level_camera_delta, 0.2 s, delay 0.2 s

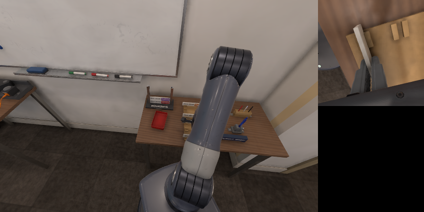R 218 744 391, 0 100 0, 10 0 99, 6. Base. Camera 772, 0 75 66, 100 0 0

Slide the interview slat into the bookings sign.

R500494500500500500494 B500500500
